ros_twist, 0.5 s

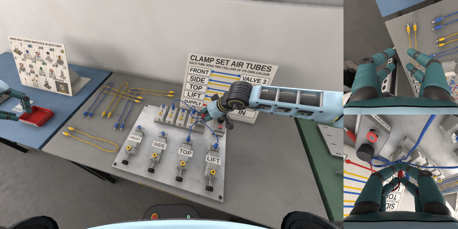R 503 -172 123, 37 17 -91, -40 92 2, 0, tips 19 -5 131, 19 6 132, -19 6 133, -19 -10 133. L 442 547 234, -8 -12 -99, 83 -56 0, 25, tips 19 20 131, 19 -20 131, -19 -20 131, -19 20 131. Base. Head -1 52. Camera 130 0 609, 62 -1 -79, -1 -100 0

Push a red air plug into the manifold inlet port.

right_twist: {linear: {x: 0.007, y: 0.002, z: 0.009}, angular: {x: 0.02, y: -0.25, z: 0.00}}
right_gripper: {position: 0.000}
right_thumb: {thumb_x: 0.000, thumb_y: 0.000, thumb_z: 0.000}
right_index: {index_x: 0.000, index_y: 0.000, index_z: 0.000}
right_middle: {middle_x: 0.000, middle_y: 0.000, middle_z: 0.000}
right_ring: {ring_x: 0.000, ring_y: 0.000, ring_z: 0.000}
left_twist: {linear: {x: -0.001, y: 0.000, z: 0.000}, angular: {x: 0.00, y: 0.00, z: 0.00}}
left_gripper: {position: 0.025}
left_thumb: {thumb_x: 0.000, thumb_y: 0.000, thumb_z: 0.000}
left_index: {index_x: 0.000, index_y: 0.000, index_z: 0.000}
left_middle: {middle_x: 0.000, middle_y: 0.000, middle_z: 0.000}
left_ring: {ring_x: 0.000, ring_y: 0.000, ring_z: 0.000}
cmd_vel: {linear: {x: 0.000, y: 0.000}, angular: {z: 0.000}}
head: {pan: 0.00, tilt: 0.00}
